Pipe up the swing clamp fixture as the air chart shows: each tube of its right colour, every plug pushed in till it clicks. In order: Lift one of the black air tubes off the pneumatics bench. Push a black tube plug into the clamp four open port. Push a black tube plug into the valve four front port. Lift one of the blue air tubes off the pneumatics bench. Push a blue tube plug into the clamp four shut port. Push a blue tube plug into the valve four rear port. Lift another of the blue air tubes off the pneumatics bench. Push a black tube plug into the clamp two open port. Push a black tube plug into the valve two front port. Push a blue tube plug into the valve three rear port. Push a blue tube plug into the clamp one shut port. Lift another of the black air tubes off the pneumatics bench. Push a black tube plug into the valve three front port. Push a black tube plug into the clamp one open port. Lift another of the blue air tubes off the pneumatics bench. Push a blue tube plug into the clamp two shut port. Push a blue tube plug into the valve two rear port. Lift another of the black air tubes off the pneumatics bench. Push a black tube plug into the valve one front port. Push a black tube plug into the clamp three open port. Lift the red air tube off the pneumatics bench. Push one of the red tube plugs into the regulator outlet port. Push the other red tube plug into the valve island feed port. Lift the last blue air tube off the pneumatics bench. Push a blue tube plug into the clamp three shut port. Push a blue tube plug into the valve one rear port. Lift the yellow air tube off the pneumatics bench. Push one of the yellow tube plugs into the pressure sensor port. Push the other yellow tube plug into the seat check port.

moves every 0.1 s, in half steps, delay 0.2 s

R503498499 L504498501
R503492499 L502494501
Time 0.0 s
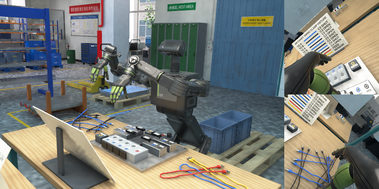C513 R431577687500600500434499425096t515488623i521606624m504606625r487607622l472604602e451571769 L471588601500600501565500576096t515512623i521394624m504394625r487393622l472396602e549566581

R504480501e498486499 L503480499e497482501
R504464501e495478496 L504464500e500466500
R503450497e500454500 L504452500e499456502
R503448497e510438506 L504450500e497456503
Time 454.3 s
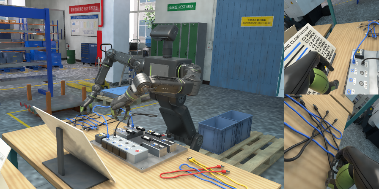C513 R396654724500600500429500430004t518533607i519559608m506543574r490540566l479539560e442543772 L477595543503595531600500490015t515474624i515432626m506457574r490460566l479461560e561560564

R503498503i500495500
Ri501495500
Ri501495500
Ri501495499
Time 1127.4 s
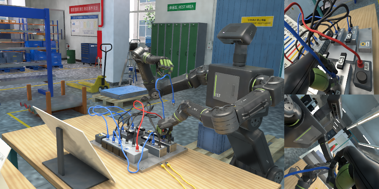C513 R534551585537579451572442461000t517537607i520551609m506545563r490543556l478542551e524586650 L532631577495597523599507492007t515468625i524447626m507445626r490460564l479461558e583579490

L506510500
L506512500
L507514498
L507514498
L507514498
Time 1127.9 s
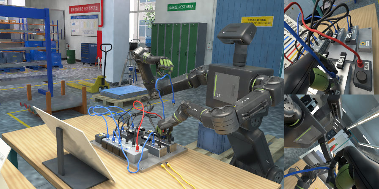C513 R534551585537579451572442461000t517537607i520551609m506545563r490543556l478542551e524586650 L532632577495597523599507492007t515468625i524447626m507445626r490460563l479461558e583580490

L506514500
L506514500
hold
hold
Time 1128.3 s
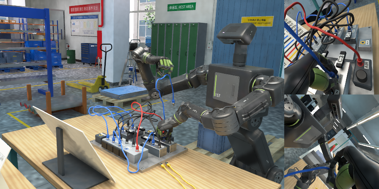C513 R534551585537579451572442461000t517537607i520551609m506545563r490543556l478542551e524586650 L532633577495597523599507492007t515468625i524447626m507445626r490459563l479461558e583581490

hold
hold
hold
hold
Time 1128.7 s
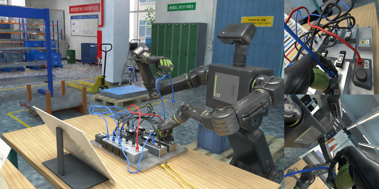C513 R534551586537579451572442461000t517537607i520551609m506545563r490543556l478542551e524586650 L532634577495597523599507492007t515468625i524447626m507445626r490459563l479461558e583581490

hold
hold
hold
L506504500
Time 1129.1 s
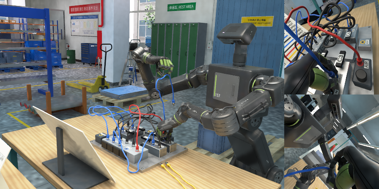C513 R534551585537579451572442461000t517537607i520551609m506545563r490543556l478542551e524586650 L532634577495597523599507492007t515468625i524447626m507445626r490459563l479461558e583581490

L504500500
L504498500
L504498500i499502500
L504498500t500497499i499499500m500499500r500500502
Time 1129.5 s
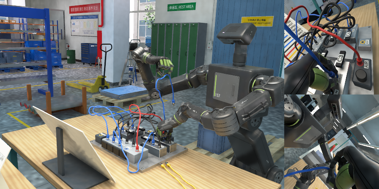C513 R534551586537579451572442461000t517537607i520551609m506545563r490543556l478542551e524586650 L532634577495597523599507492007t515468625i525447626m507445626r490459563l479461558e583581490

Lt500500499i500494500m500495500l500500501
Lt500502499i501491499m500492499
Lt500503499i500491499m500493499r500500502
Lt500502500r500500502
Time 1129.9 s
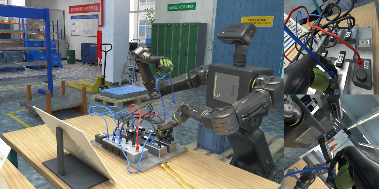C513 R534551585537579451572442461000t517537607i520551609m506545563r490543556l478542551e524586650 L532633577495597523599507492011t515468625i524443626m507441626r490459564l479461559e583581490

Li499498500r500500503
hold
L502498501r500501503l501500501
L504490501496494500500r500501503
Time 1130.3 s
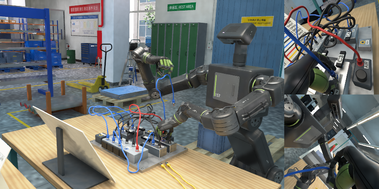C513 R534551585537579451572442461000t517537607i520551609m506545563r490543556l478542551e524586650 L532633577495597523599507492020t515471624i524436625m507436625r490459565l479461559e583581490

L506484502491486501500
L507480503491484501500
L507478503489484500500l500500499
L507476503487484499500e478480530
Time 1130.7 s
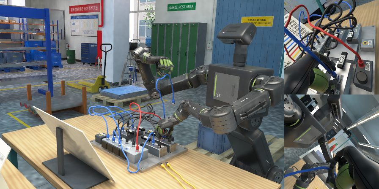C513 R534551586537579451572442461000t517537607i520551609m506545563r490543556l478542551e524586650 L533630577494598518600507500020t515471624i524436625m507436625r490460567l479461560e581580493

L507476505489486500500
L504484501493492502500
hold
L503496499r500499499
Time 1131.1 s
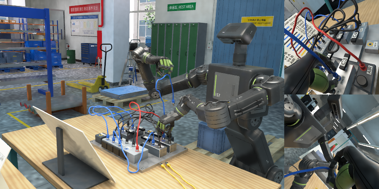C513 R534551586537579451572442461000t517537607i520551609m506545563r490543556l478542551e524585650 L534627578492599510599507509020t515471624i524436625m507436625r490460568l479461559e577577499

hold
hold
hold
hold
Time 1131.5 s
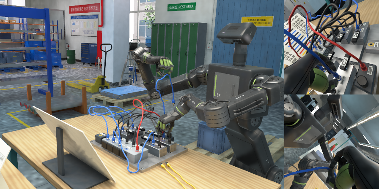C513 R534551585537579451572442461000t517537607i520551609m506545563r490543556l478542551e524585650 L534627577492599510599507509020t515471624i524436625m507436625r490460567l479461559e577577499

Lr500500499
hold
hold
hold
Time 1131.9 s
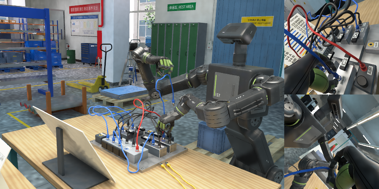C513 R534551585537579451572442461000t517537607i520551609m506545563r490543556l478542551e524585650 L533626577492599510599507509020t515471624i524436625m507436625r490460566l479461559e577577499

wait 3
L503496499
Lt500495500i500505500m500504500
L503496499
Lt500495500i500505500m500505500
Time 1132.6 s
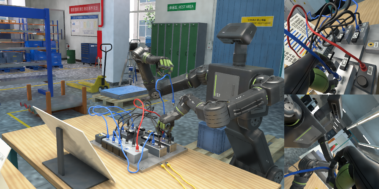C513 R534551585537579451572442461000t517537607i520551609m506545563r490543556l478542551e524585650 L534626577492599510599507509018t515470624i524437625m507436625r490460566l479461559e577577499

Lt500496500i500505500m500505500
Lt500496500m500505500
Lt500496499i499502499m500501499
Lt500500499i500501500m499500500
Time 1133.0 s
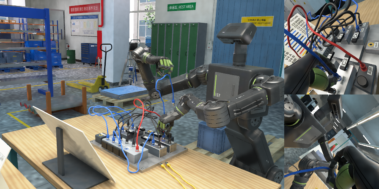C513 R534551585537579451572442461000t517537607i520551609m506545563r490543556l478542551e524585650 L534626577492599510599507509004t515463624i524444626m507444625r490460566l479461559e577576499

Lt501495498i499504499m499503499
Lt501489496i499507498m499506498r500500497l500500498
Lt502484495i498509497m500508497l501500497
Lm500505498r500500497
L501498496t501486495r500500497l501499497
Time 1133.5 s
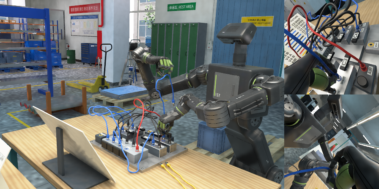C513 R534551585537579451572442461000t517537607i520551609m506545563r490543556l478542551e524585650 L533626577492599510599507509000t516461623i524444625m506448623r490460564l479461558e577576499

L502500494t501488496i499508497m500500501
L502504494t500492497i499507498m500498501r500500497l500500498
L504508495t500494498i499506498r500500497l500500498
L504512495t500496499i499505499m500497501r500499498
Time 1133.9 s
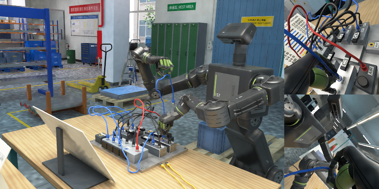C513 R534551586537579451572442461000t517537607i520551609m506545563r490543556l478542551e524585650 L533626577492599510599507509000t516460624i524444626m506450623r490460561l479460555e577577498

L505514498t499497499i499504499l500499499
L505514498t499498500r499498501l500499501
L505516498t499499500i499503499m500498501r500499502l500500502
L506518496t499500500i500502499r500500503l500500503
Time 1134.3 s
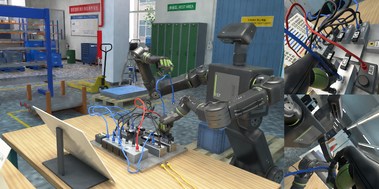C513 R534551585537579451572442461000t517537607i520551609m506545563r490543556l478542551e524585650 L533627577491599510599508509000t516461624i524444626m506447624r490459558l479460553e578577498

L508520497r500501504l500501503
L508522497
L508524497t501498500i499502500l501500502
L508528497t501496499i499503500m500501500l501500500
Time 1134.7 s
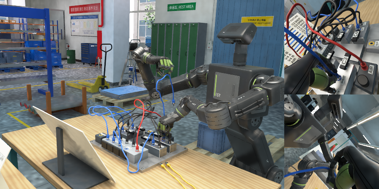C513 R534551586537579451572442461000t517537607i520551609m506545563r490543556l478542551e524585650 L533628577491599510599508509001t514461624i524445625m506446625r490459563l478460556e578578498

L508530497t502495499r500500498l500499498
Lt502496499
Lt502497499
Lt502498499
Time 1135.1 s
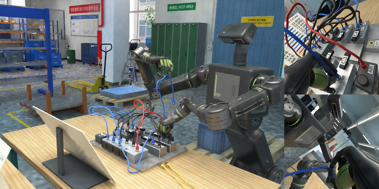C513 R534551585537579451572442461000t517537607i520551609m506545563r490543556l478542551e524585650 L533630577490599510599509509001t513461624i524445626m506446625r490459562l479460556e578579498

Lm500499500r500500501l501501501
L510520497t502498500i499502500
L510514497t502498500l501501502
L510508497t502497500r500500501l500500501
L508502497t502498500
L507500498
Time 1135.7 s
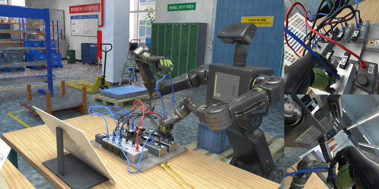C513 R534551586537579451572442461000t517537607i520551609m506545563r490543556l478542551e524586650 L533629577491599510599508509002t514462624i524445626m506446625r490459563l479461557e578579498

L507500498t501502500i500500499m501498500r500500501l500500501
Lt501507500i500494499m501493500r500500502l500500502e497494501
Lt500510500i501490500m500490501r500500502
Lt500508500i500493499r500500502
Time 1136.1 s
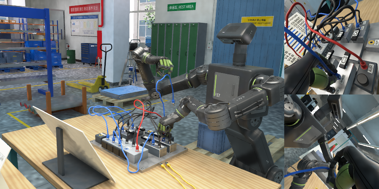C513 R534551585537579451572442461000t517537607i520551609m506545563r490543556l478542551e524585650 L534629577492599510599507509003t515462624i524443626m506444625r490460564l478461558e578578498

Li499496499r500500502
Li499499500
hold
L503494499t500506500i500495500m500494499
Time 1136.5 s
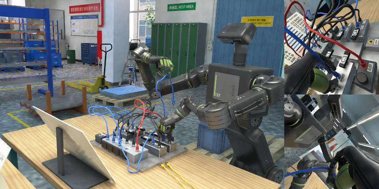C513 R534551585537579451572442461000t517537607i520551609m506545563r490543556l478542551e524585650 L534629577492599509599507509021t515471624i524435625m506435626r490460566l478461559e578578498

L501476496t500507500i500494500m500493500
L502456494
L503436493i500498500m500498500
L502420490500498500500e492456493
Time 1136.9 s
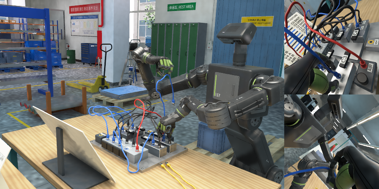C513 R534551586537579451572442461000t517537607i520551609m506545563r490543556l478542551e524585650 L534625576492599509599507509033t515477624i524429625m506429625r490460566l478461559e578576497

L501412487503496499500e494450489
L506412485505494498500e498456489
L514418475505494498500r500500499e506462479
L521426463507494498500e515466467
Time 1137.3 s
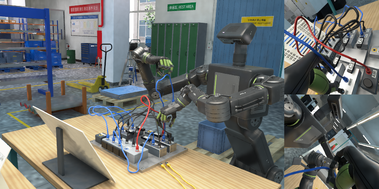C513 R534551585537579451572442461000t517537607i520551609m506545563r490543556l478542551e524585650 L534610574492599511599507511034t515478624i524429625m506429625r490460567l478461559e577567495

R501498496500502500500 L530438450507492498500e525474452
R500496494500504500500 L539450438505492498500e534482445
R498494493502508501500 L543460433505494498500e544490438
R497494490501510503500 L544466431505494498500e551494436
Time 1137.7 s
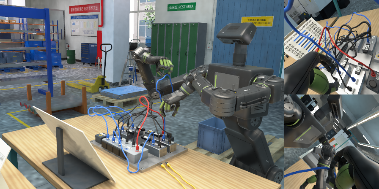C513 R534551585537579450571442461000t517537607i520551609m506545563r490543556l478542551e524585650 L539595565493599515598505517034t515478624i524429625m506429625r490460566l478461559e582561485

R495494490499514502500 L541468428507494498500e561490438
R494492487498516499500 L535468426507492498500e565490437
R491496484500518500500 L529474421505492498500
R490494481500522500500 L523476419505494498500
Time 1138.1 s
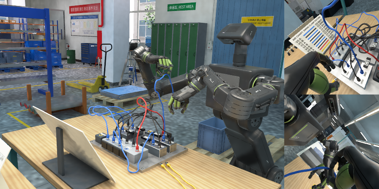C513 R532550583531579447568443454000t517537607i520551608m506545563r490543556l478542551e524585652 L548587550493598519598503522034t515478624i524429625m506429625r490460566l478461559e595558471

R492488477499524502500 L517472423506494500500
R489494474500526500500 L515480429505494498500
R487496473500528500500 L511484440504496500500
R489496474500528500500 L507488453503496499500
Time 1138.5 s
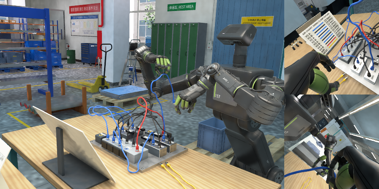C513 R529549578522579443560443444000t517537607i520551608m506545563r490543556l478542551e524585654 L552583533492597523596501527034t515478624i524429625m506429625r490460566l478461559e611559460

R491498473500528500500e508494514 L506492474
R490498470500528500500e507492516
R490500470497528501500e505494510
R490500470497528501500
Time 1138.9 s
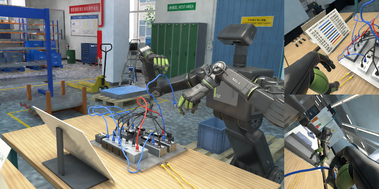C513 R525549571509579440544443431000t517537607i520551608m506545563r490543556l478542551e525583657 L553580525493597524596500529034t515478624i524429625m506429625r490460566l478461559e618558457

R491500469500528500500
R491500467500528500500
R494502466500528500500
R494504466499526502500
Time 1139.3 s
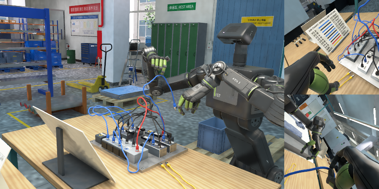C513 R522549565497579439531443424000t517537607i520551608m506545563r490543556l478542551e525582658 L553581525493597524596500529034t515478624i524429625m506429625r490460566l478461559e618559457

R494504470499524502500
R496504473500522500500
R496504473500520500500
R497504475499518502500
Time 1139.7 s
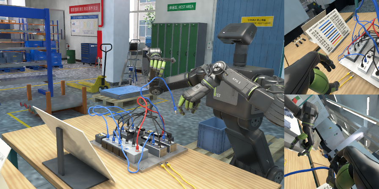C513 R520551558486579441516443420000t517537607i520551608m506545563r490543556l478542551e524580656 L553581525493597524596500529034t515478624i524429625m506429625r490460566l478461559e618559457

R499502480499516502500
R501502486500512500500
R500502489500508500500
R501500492499506502500
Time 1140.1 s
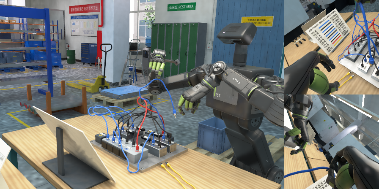C513 R518552553478579443506443418000t517537607i520551608m506545563r490543556l478542551e523580654 L553581525493597524596500529034t515478624i524429625m506429625r490460566l478461559e618559457

hold
hold
R502498501
hold
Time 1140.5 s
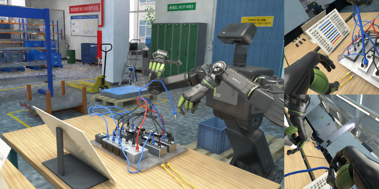C513 R518552552476579444503443418000t517537607i520551608m506545563r490543556l478542551e522580653 L553581525493597524596500529034t515478624i524429625m506429625r490460566l478461559e618559457

hold
hold
hold
hold
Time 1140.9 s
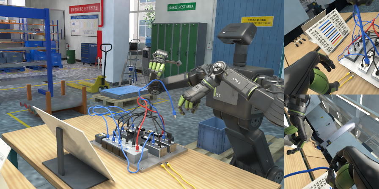C513 R518552552476579444503443418000t517537607i520551608m506545563r490543556l478542551e522580653 L553581525493597524596500529034t515478624i524429625m506429625r490460566l478461559e618559457

hold
L494504521501500498500i500499500m500499500
L484510541500500496500
L478514558497500490500
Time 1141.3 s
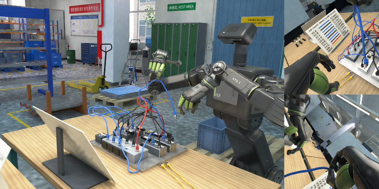C513 R518552551476579444503443418000t517537607i520551608m506545563r490543556l478542551e522580653 L553581525493597524596500529034t515478624i524429625m506429625r490460566l478461559e616559458

L473514569497500490500
L474516573497500490500
L475516570497500490500
L479516559497500490500e439492552
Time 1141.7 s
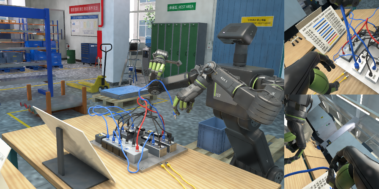C513 R517552552476579444503443418000t517537607i520551608m506545563r490543556l478542551e522580653 L547585540501597523595493529035t515478624i524428625m506428625r490460566l478461559e599558468

Re500500500 L486518548498498493500e456496541
L491520533
R504496500500500500500 L497518518
R503500497 L505514508t500495499i500503499m500502499
